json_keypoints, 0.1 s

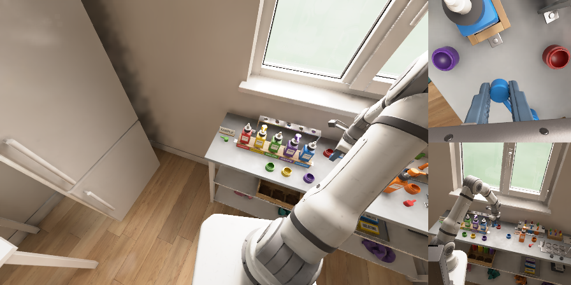R 479 -325 115, 0 0 -100, 81 -59 0, 23. Base. Camera -2 159 750, 61 7 -79, 12 -99 0
{"arm": {"points": [479.8, -324.7, 235.1, 462.1, -312.0, 115.1, 496.9, -337.1, 115.0]}, "base": [0.0, 0.0, 0.000]}

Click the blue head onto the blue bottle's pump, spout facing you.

{"arm": {"points": [487.9, -307.7, 260.8, 482.5, -298.9, 140.9, 492.8, -316.2, 140.8]}, "base": [-0.1, 0.0, 0.000]}
